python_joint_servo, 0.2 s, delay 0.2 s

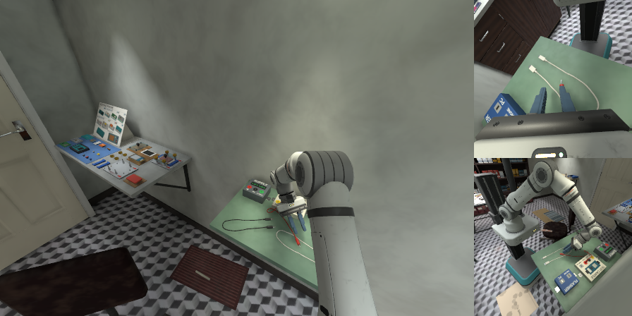R joints -16 46 89 -19 83 6, 536 74 65, -45 -48 -75, -41 86 -31, 25. Torso joints 492. Base. Camera 8 191 696, 82 23 -53, 28 -96 1
arm.servo_j([-0.287, 0.798, 1.550, -0.336, 1.450, 0.107])
arm.gripper.move(0.025)
torso.move(0.492)
base.move(0.000, 0.000, 0.000)

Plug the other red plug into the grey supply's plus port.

arm.servo_j([-0.212, 0.870, 1.468, -0.160, 1.570, -0.150])
